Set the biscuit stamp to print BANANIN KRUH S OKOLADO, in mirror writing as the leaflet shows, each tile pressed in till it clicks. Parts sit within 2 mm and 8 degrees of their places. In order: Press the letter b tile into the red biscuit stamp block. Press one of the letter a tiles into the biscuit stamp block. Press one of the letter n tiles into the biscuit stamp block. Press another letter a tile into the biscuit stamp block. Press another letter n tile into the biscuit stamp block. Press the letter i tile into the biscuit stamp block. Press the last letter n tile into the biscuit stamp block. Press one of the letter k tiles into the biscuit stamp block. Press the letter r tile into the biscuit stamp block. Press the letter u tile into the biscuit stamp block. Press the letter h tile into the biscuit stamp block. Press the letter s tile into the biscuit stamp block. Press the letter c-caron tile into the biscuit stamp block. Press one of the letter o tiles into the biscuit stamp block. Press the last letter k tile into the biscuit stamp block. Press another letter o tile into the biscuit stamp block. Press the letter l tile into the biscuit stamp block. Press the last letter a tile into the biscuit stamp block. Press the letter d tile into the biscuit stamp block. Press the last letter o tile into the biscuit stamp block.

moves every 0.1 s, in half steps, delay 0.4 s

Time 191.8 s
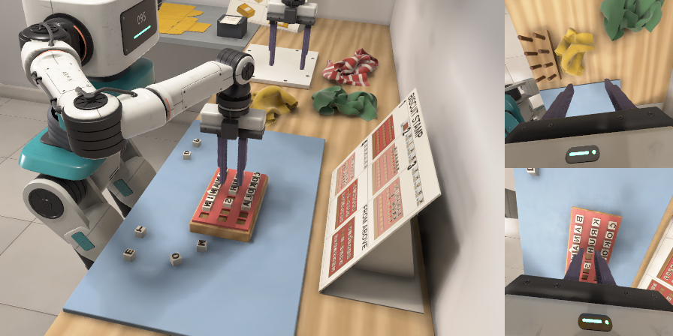C533 R492647465501600500599499484027e446585408 L530617566500600500598500479077e485547626

R449500578501492501500
R448500580501494501500
R449500578501494501500
R456500568501494501500
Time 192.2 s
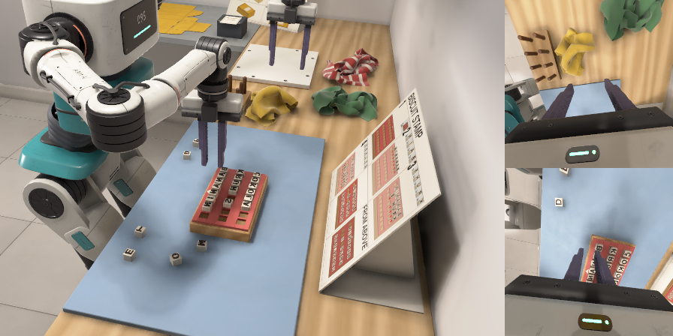C533 R481647483501600500599499489027e455585415 L530617566500600500598500479077e485547626

R464502556
R477514538500498500500
R486524522500498500500
R494526510501498501500
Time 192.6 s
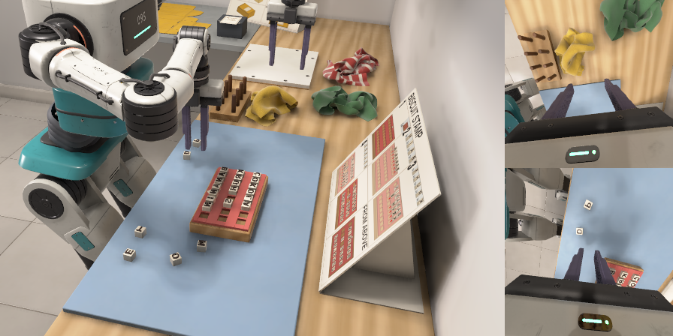C533 R469647500501600500600499494027e466585427 L530617566500600500598500479077e485547626

R497526503
R500516500
hold
hold
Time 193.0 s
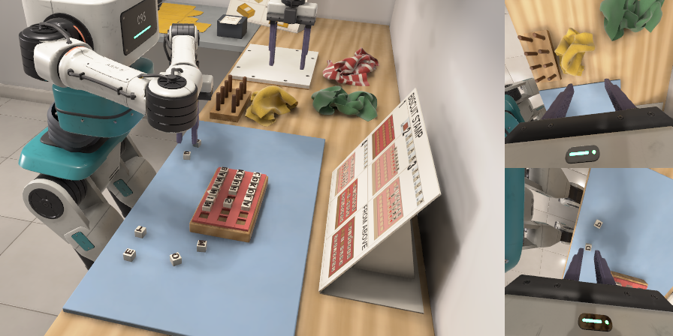C533 R465650508500600499600500496027e469588433 L530617566500600500598500479077e485547626

R500512503
R502524504
R500528503
R500524500
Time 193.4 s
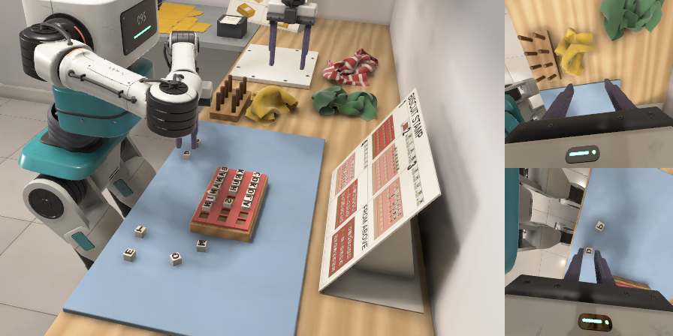C533 R464653508500600500600500496027e469589433 L530617566500600500598500479077e485547626

R500516500
R500508500
R500504500
hold
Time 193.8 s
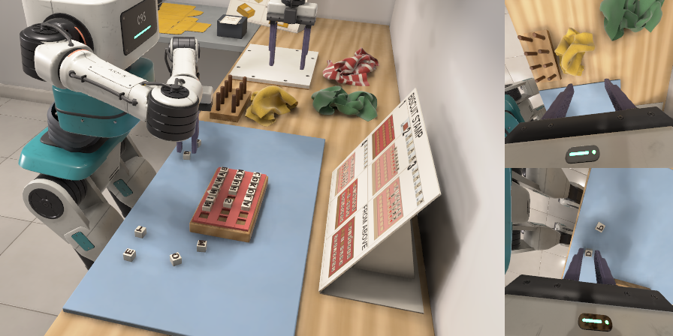C533 R465658508500600500600500496027e469592434 L530617566500600500598500479077e485547626

hold
R500500500500500500473
hold
hold
